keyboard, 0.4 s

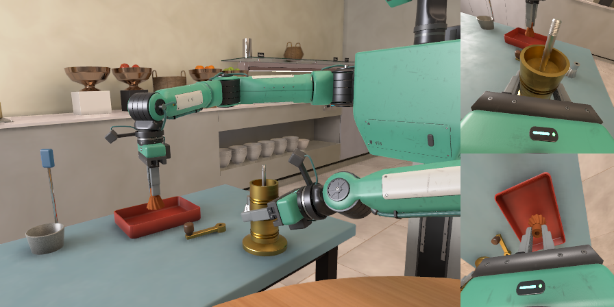R -202 246 815, 1 100 0, -43 0 90, 20. L 49 260 674, -73 34 59, 63 0 78, 59. Camera 334, -1 19 98, 100 3 0

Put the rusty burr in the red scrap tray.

R> f29 x20 L> x10
